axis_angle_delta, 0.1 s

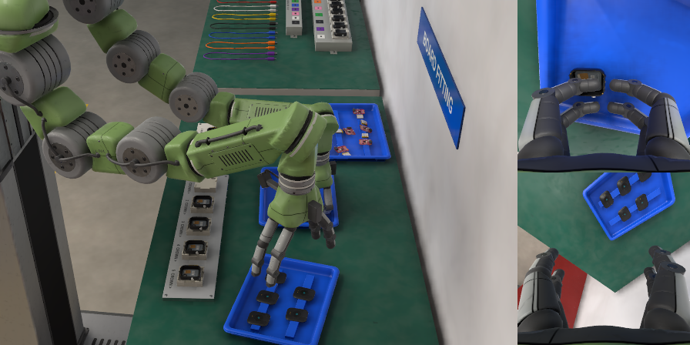R 596 -383 1052, 0 0 -100, 65 76 0, 126, tips 18 -74 147, 18 74 147, -18 74 147, -18 -74 147. L 614 88 805, 0 0 -100, -36 93 0, 11, tips 18 14 130, 18 -13 130, -18 -13 130, -18 13 129. Base. Camera 653 -1370 1883, -10 83 -55, 99 12 0

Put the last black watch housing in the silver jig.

right position: 0.0 0.0 0.0; middle: 0.0 0.0 0.0; ring: 0.0 0.0 0.0
left position: 0.0 0.0 0.0; gripper: 1.5; thumb: 0.0 0.1 0.1; index: 0.0 -0.3 0.1; middle: 0.0 -0.3 0.1; ring: 0.0 0.2 0.1
base: 0.0 0.0 0.0
